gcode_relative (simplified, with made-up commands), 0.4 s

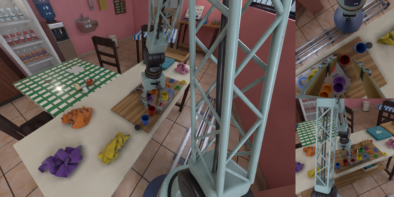R 534 -47 126, 0 0 -100, 11 99 0, 68. Base. Head -22 44. Camera 56 179 700, 66 -27 -70, -38 -93 0

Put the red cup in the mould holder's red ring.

G91 G1 X-0.1 Y-0.2 Z-15.3
